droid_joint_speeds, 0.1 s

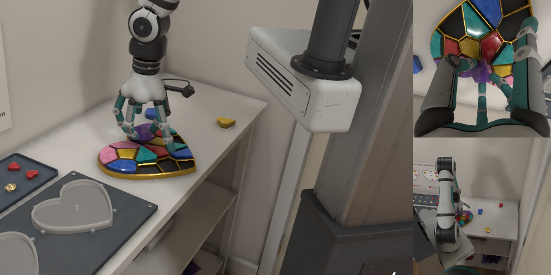R joints -59 45 116 0 17 -46, 296 386 58, 1 2 -100, -26 97 1, 39, tips 0 -29 146, 98 -32 141, 14 19 146, -18 25 146, -94 -31 143. Torso joints 789. Base. Camera -563 519 535, 83 -29 -48, -26 -96 12

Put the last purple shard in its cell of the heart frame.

[-0.45, -0.12, 0.52, 0.24, -0.65, 0.04, 0.84, 0.000, 0.000, 0.000, 0.000, 0.000, 0.000, 0.000, 0.000, 0.000, 0.000, 0.000, 0.000, 0.000, 0.000, 0.000, -0.001, 0.000, 0.000, 0.00]
